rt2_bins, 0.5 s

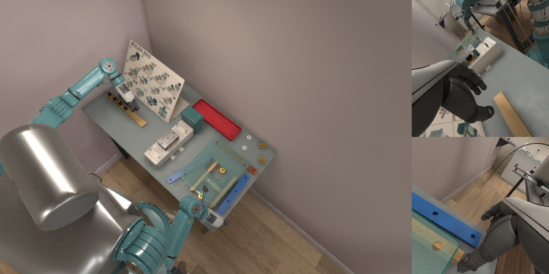R 290 -378 24, 25 -4 -97, -17 -99 0, 64, tips 15 -7 124, 15 101 125, 6 44 74. L 519 254 136, 0 0 -100, 20 98 0, 34, tips 15 -22 124, 24 -72 125, 6 -72 125. Base. Camera 111 -334 1120, 41 16 -90, 49 -87 7

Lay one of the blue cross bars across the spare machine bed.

0 127 128 124 128 128 128 85 128 128 128 128 128 128 128 128 128 128 128 128 128 128 128 162 128 128 128 128 128 128 128 128 128 128 128 128
